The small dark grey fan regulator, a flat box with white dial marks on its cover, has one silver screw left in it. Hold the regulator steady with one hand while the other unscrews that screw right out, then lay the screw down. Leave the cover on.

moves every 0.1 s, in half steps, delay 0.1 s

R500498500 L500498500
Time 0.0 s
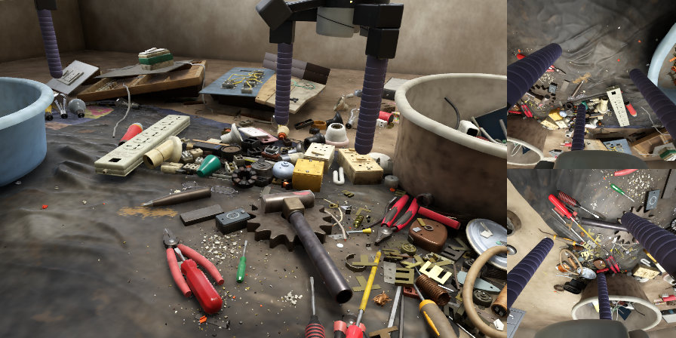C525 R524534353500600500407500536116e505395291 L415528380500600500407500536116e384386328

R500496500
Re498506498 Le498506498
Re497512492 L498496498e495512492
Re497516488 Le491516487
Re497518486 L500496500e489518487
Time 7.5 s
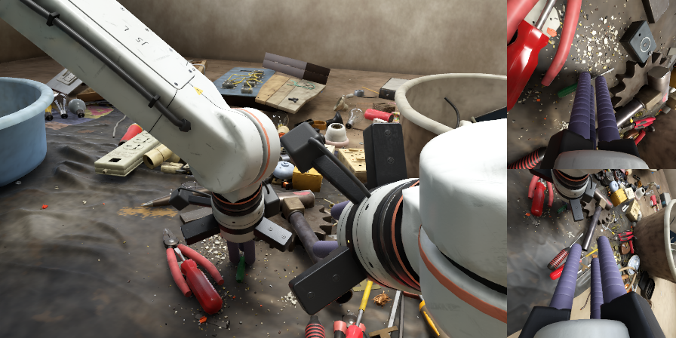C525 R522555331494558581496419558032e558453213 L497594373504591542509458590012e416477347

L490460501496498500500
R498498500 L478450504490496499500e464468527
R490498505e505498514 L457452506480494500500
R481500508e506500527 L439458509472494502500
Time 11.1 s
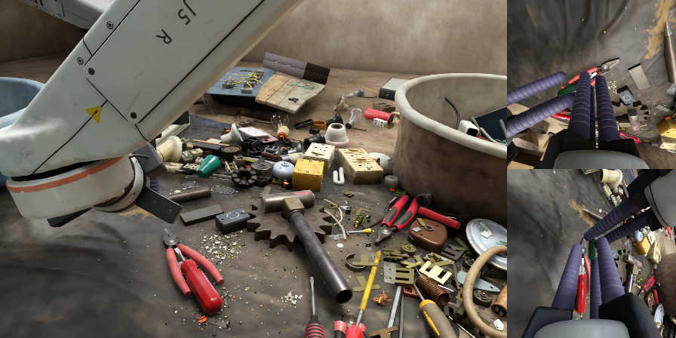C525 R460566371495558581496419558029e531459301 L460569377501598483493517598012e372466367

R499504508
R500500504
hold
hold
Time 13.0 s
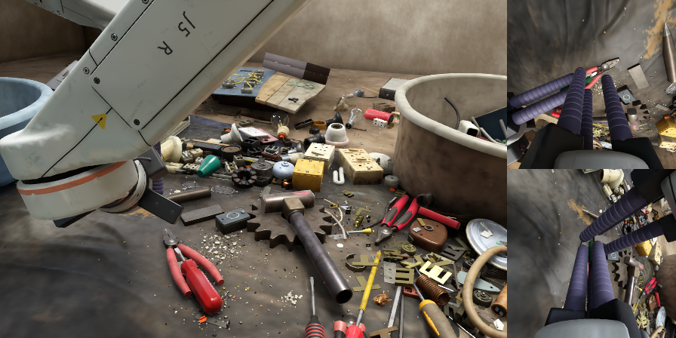C525 R460567373495558581496419558010e530461302 L460568377501598483493517598030e372465367

R500496496 L499476514515510493507
R505490488 L498490518519516490500
R512480477 L500500520523518488500
R523470470498500498500 L500502520527520486500
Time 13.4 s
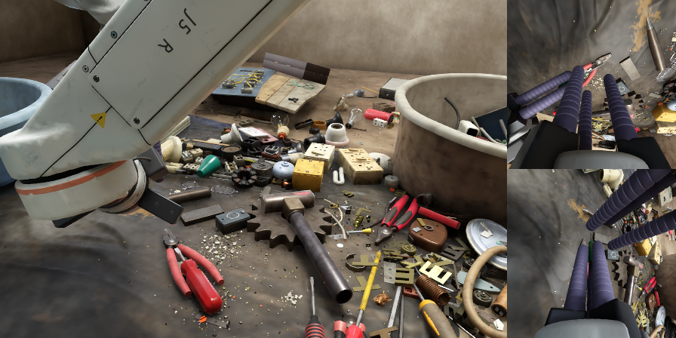C525 R461566372495558581496419558010e531460301 L460563381505600492501508600037e367462367

R536470475492496497500 L500502520527522486504
R549476488484492495500e535452449 L500504518527522484500e468506501
R558484499479490492500 L500504520527520484500e466510503
R566488508475490492500 L500504518527520486500e470506501
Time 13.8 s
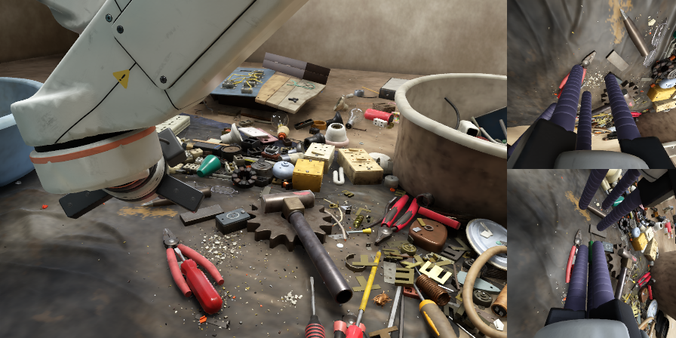C525 R470560367494565576491424564010e539448290 L460565385518598513519484597041e359461367

R567488512472488494500 L500502518527520486504e468510501
R567488512472488494500 L498502518527520486500
R565486514475488492500 L501502516525520486500
R561488511477488492500 L501502514523518486500
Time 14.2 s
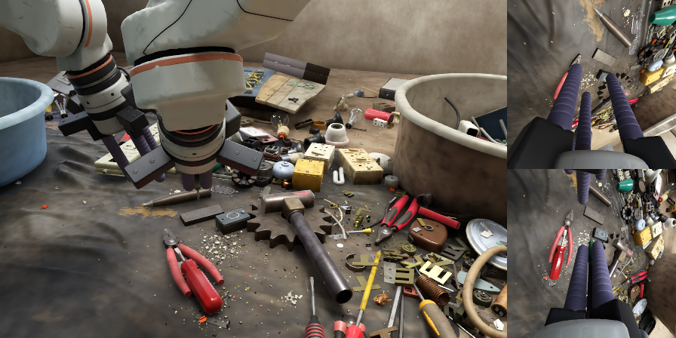C525 R483558369491577563482436575010e537436285 L460565389529592527529465589045e354462368

R557490509477490492500 L503500512523516488503
R551490508481492492500 L507502511521516490500
R543490510482494494500 L511506509517514491500
R542492508484494495500 L514508505515512491500
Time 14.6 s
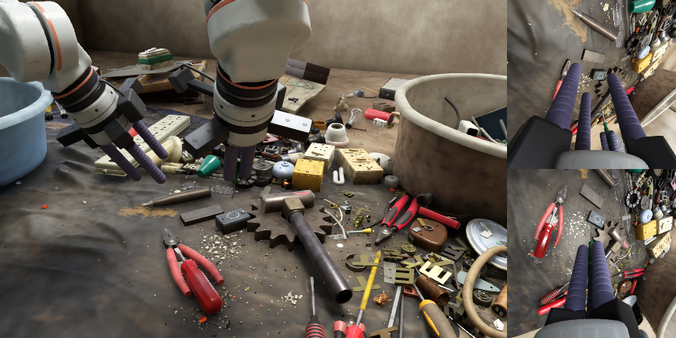C525 R496556371491586549473450582010e519419289 L461566392541583537537448577048e348466368

R545488508482492494500 L520512506517512489500
R553488509480490494500e398496545 L532518505521516488500
R559488511477488492500e416512545 L542524504523518488500
R565490510475488492500e434526544 L546526500525518488500
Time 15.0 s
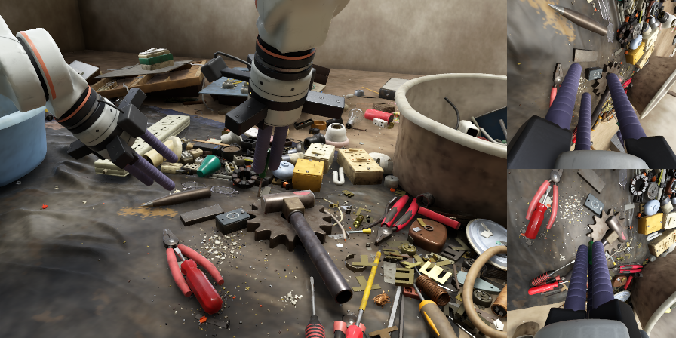C525 R506554374492593537466462586010e496413298 L466570393551575542540436565048e347474368

R562488507477490492500 L544524500525518488503
R548490506483492492500 L536518501519514488500
R536492505486494495500 L526512502515510491500
R532492503488494495500 L524512500513510493500e497556490
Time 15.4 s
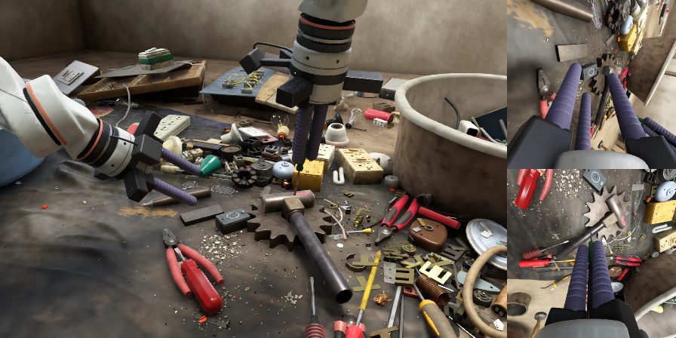C525 R520552376495598519457481588010e485419306 L476575394563562546542422547051e350488367

R530492503488494495500 L524512498513510493500e484582481
R524494504490496497500 L525508494511510493500e476598472
R520496502492496497500 L525504490509508493500e477600464
R516496501 L518502496506506495500e478598458
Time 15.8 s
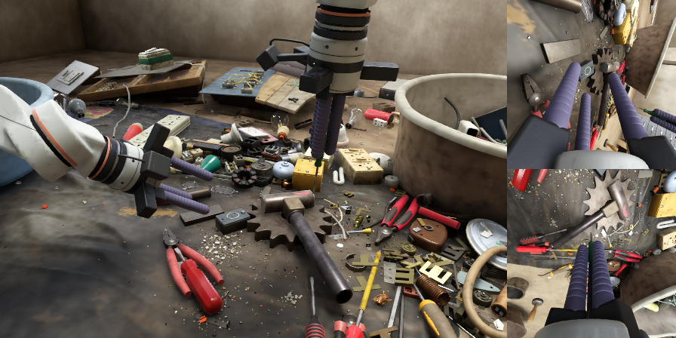C525 R526551376497599511453489588010e485423309 L481578393569555546541417537051e346507362

R514494503496498498500 L503504506506502497500e476594452
R514496501494498497500 L503506506508502497500e480588448
R516496501494498497500 L512504499508506495500e492582449
R516496503494498499500 L516502497506506495500e498576448
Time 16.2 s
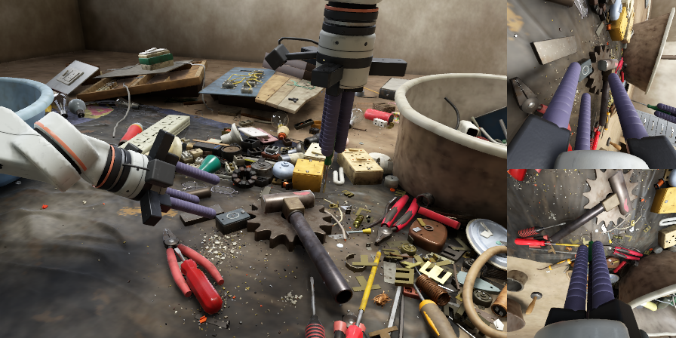C525 R529550377498600507452493587010e485424310 L483579393572552547541415533051e343521354

R514494503494496499500 L508504503506504495500e501574444
R516494501494496497500 L504508504508502497500e503568442
R520494502494496497500 L508510505508504495500e509560445
R518494504494498497500 L512506501506504495500e512544457
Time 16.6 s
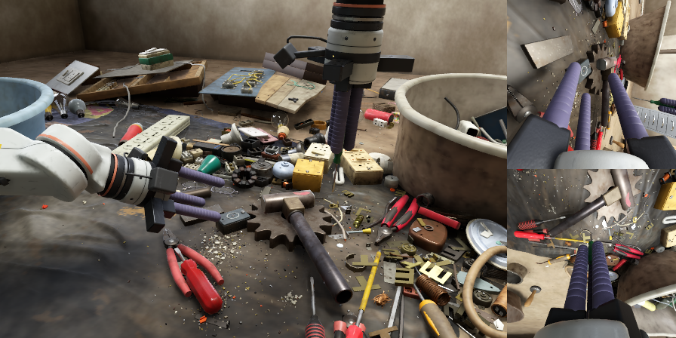C525 R532550378499600503449497586010e486427311 L485581394575548546540412527051e343537343

R510496501 Le508522477
L502498500502500498500
hold
hold
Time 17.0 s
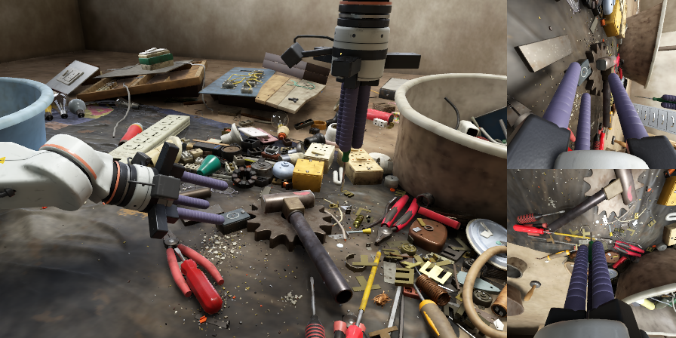C525 R535549378500600500449500586010e487429312 L487582394577545546538411523051e344542337

L500498498
hold
L500498498
hold
L500498498
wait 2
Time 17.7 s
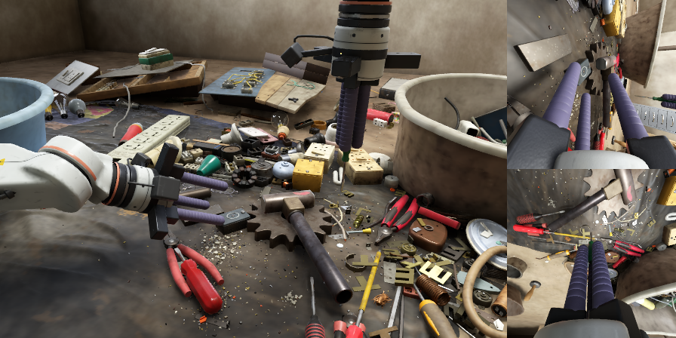C525 R535549378500600500449500586010e487429312 L487582393577544546538410523051e344543337

L506506503500500500496
L510516505e517512491
L511524507e524520482
R496498502 L511528509e526522478
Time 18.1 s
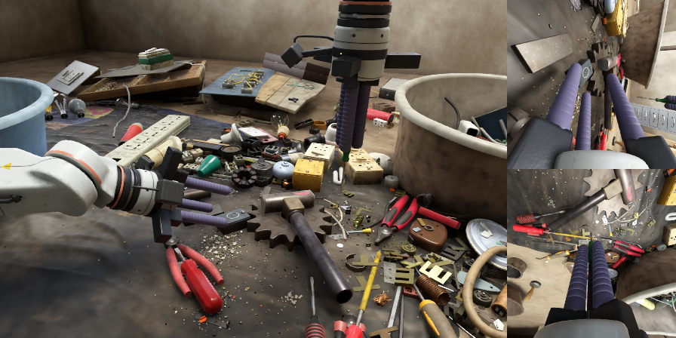C525 R535549378500600500449500586010e487429312 L488585394577545546538411524047e346544336

R485500511500498500500 L509522507e522516482
R470504522500496500500 L504514502502500500481e513510489
R449508538500496500500 L502504500e506506495
R427512552500494500500
